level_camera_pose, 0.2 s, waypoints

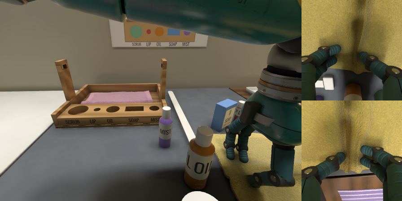R 355 218 165, 0 100 1, 0 -1 100, 25, tips 0 -20 146, 12 23 147, -12 22 147. L 178 218 170, 0 100 0, 2 0 -100, 34, tips 0 21 146, 12 -26 148, -12 -34 147. Base. Head -9 26. Camera 998, 0 43 90, 100 0 0
R589555291500600501500499600025t500500500i500500500m500500500 L545555293500600500502500400034t500500500i500500500m500500500 B500500500 E500500

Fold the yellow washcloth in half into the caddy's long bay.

R589555291500600500500500600014t500506500i500495500m500494500 L544555292500600500502500400016t500493499i500501499m500502500 E501500
